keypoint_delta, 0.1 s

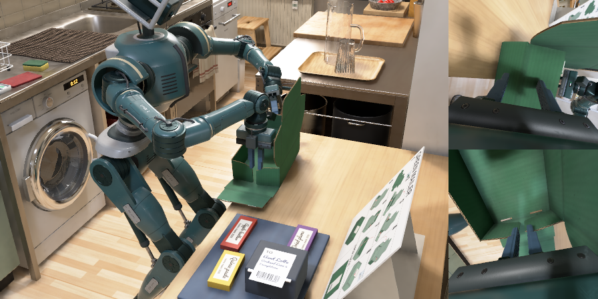R 80 808 1398, 1 100 -1, 91 -1 -40, 16. L 166 779 1639, 5 54 -84, -23 -81 -54, 56. Base. Camera 1682, -1 47 88, 100 2 0

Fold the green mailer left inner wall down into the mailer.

R500507501493500503501501499 L489497472502530510512521532 B500500500
